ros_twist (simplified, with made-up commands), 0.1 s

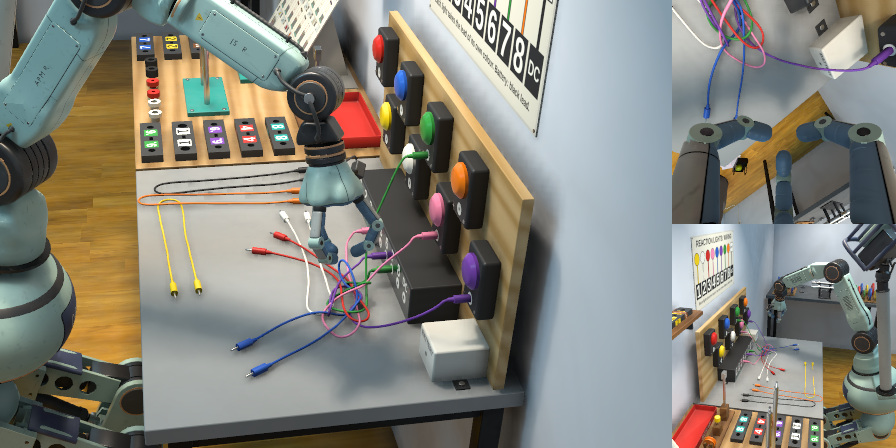R 469 -296 185, 12 -30 -94, 34 -88 33, 30, tips 0 -23 132, 20 12 132, -20 11 132. Base. Camera 202 -1495 988, 18 84 -52, 98 -19 4

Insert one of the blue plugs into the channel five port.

twist: {linear: {x: -0.135, y: 0.059, z: -0.056}, angular: {x: 0.17, y: -0.04, z: -1.30}}
gripper: {position: 0.031}
thumb: {thumb_x: 0.000, thumb_y: 0.000, thumb_z: 0.000}
index: {index_x: 0.000, index_y: 0.000, index_z: 0.000}
middle: {middle_x: 0.000, middle_y: 0.000, middle_z: 0.000}
cmd_vel: {linear: {x: 0.000, y: 0.000}, angular: {z: 0.00}}
